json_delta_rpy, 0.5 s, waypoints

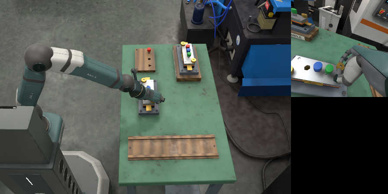R 209 -536 59, 35 -3 -94, -24 -97 -6, 10, tips 14 30 106, 18 66 109, 6 44 64. Base. Camera -611 -500 1171, 60 0 -80, 1 -100 1

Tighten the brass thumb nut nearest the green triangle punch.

{"arm": {"position": {"x": -5.3, "y": 5.1, "z": -3.8}, "rotation": {"roll": 0.2, "pitch": -2.2, "yaw": -3.6}, "grip": 0.00, "thumb": {"thumb_x": -0.1, "thumb_y": 0.4, "thumb_z": -0.3}, "index": {"index_x": 2.0, "index_y": -1.0, "index_z": 0.2}, "middle": {"middle_x": 0.0, "middle_y": 0.7, "middle_z": -1.2}}}
